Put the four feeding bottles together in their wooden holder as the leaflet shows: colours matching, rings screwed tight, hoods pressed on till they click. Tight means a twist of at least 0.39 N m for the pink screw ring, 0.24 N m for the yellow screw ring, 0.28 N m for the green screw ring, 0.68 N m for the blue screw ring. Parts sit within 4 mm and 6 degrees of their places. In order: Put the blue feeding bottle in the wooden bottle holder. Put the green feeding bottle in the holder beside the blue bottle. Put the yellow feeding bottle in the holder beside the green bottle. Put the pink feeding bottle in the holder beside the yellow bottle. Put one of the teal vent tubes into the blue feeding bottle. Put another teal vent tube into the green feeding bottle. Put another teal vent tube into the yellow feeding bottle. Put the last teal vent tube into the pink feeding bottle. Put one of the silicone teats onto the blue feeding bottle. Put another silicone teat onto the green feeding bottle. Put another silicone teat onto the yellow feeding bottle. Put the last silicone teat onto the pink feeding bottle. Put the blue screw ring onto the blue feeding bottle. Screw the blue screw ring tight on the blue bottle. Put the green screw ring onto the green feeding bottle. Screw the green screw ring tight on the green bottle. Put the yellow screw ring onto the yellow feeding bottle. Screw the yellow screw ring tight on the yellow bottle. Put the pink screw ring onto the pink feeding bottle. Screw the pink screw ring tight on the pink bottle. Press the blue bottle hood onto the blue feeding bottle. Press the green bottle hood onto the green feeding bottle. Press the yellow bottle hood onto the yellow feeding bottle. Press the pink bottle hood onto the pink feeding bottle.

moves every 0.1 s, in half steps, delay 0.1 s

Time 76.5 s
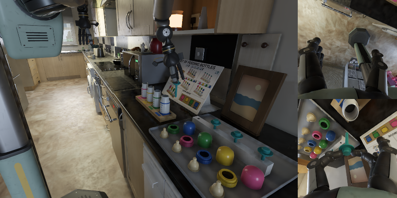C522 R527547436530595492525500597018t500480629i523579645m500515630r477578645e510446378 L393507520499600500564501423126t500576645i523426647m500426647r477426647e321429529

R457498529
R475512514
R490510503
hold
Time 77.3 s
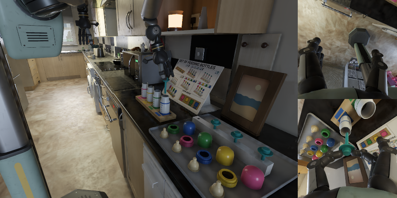C522 R518548442530595492525500597018t500480629i523579645m500515630r477578645e508445384 L393507520499600500564501423126t500576645i523426647m500426647r477426647e321429529

hold
hold
R501500496
hold
hold
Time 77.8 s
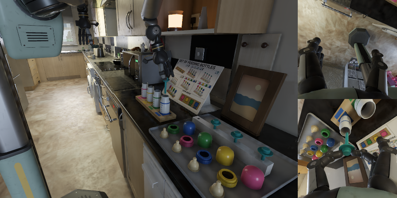C522 R519548442530595492525500597018t500480629i523579645m500515630r477578645e508445384 L393507520499600500564501423126t500576645i523426647m500426647r477426647e321429529

R499498496
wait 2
R498522494499500498500
R498546494497500499500
R496564495496500499500
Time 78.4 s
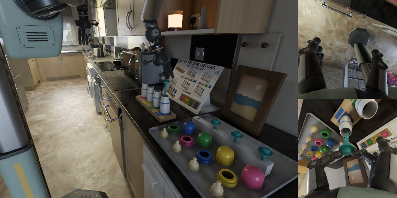C522 R518553441530595491525501597018t500480629i523579645m500515630r477578645e509448385 L393507520500600500564501423126t500576645i523426647m500426647r477426647e321429529

R497568497497500499500
R499556496499500498500e499530523
R501540496
R497516499
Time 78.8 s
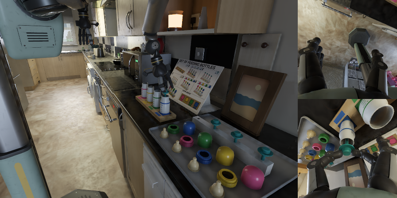C522 R518565441531595490526502597018t500480629i523579645m500515630r477578645e509455390 L393507520499600500564501423126t500576645i523426647m500426647r477426647e321429529

R497504497
hold
hold
hold
hold
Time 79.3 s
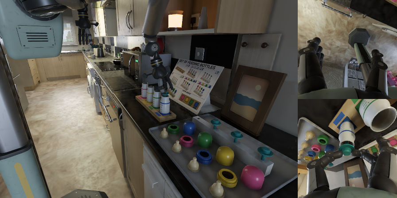C522 R518566441531595490525502597018t500480629i523579645m500515630r477578645e509456390 L393507520500600500564501423126t500576645i523426647m500426647r477426647e321429529

hold
hold
R499500498
R501502497
R501506497498500501500
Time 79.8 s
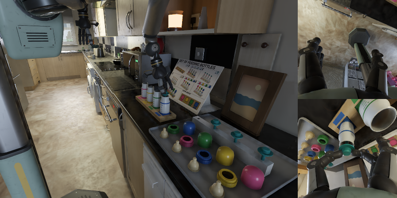C522 R518566441531595490525502597018t500480629i523579645m500515630r477578645e509456390 L393507520499600500564501423126t500576645i523426647m500426647r477426647e321429529

R501508497
R499510498
R499510496
R499510496
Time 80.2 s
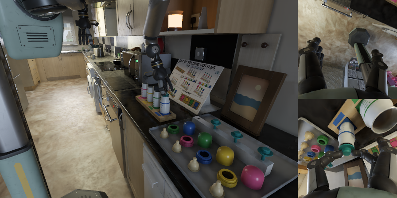C522 R519569441531595489526503597018t500480629i523579645m500515630r477578645e509458391 L393507520499600500564501423126t500576645i523426647m500426647r477426647e321429529

R499510498
R499506498
R499498496
hold
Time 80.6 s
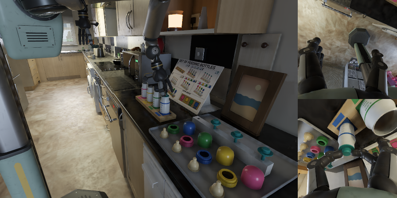C522 R518569441531595489526503597018t500480629i523579645m500515630r477578645e509458391 L393507520500600500564501423126t500576645i523426647m500426647r477426647e321429529

hold
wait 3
R499498498t500503499m500494497
R499498498502502499500t500501499m500498499
Rt500499500m500501500
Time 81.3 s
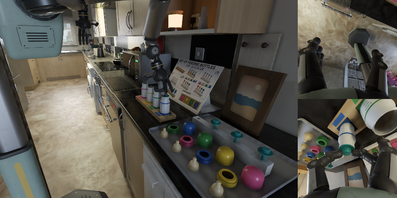C522 R519569441531595489526503597018t500480629i523579645m500516630r477578645e509458391 L393507520499600500564501423126t500576645i523426647m500426647r477426647e321429529

R499498498500500500500
R499496496t500499500m500501500
Rt500499500m500501500
Rt500496500m500503500
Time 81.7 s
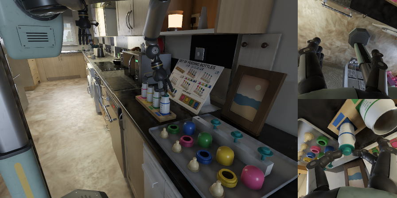C522 R519569441531595489526503597022t500478629i523579645m500517631r477578645e509458391 L393507520499600500564501423126t500576645i523426647m500426647r477426647e321429529

R499498498t500494500i500509495m500507500r500509495
Rt500496500i500514492m500506500r500514492
Rt500498500i500514492r500517490
R499496498i500512492r500513491
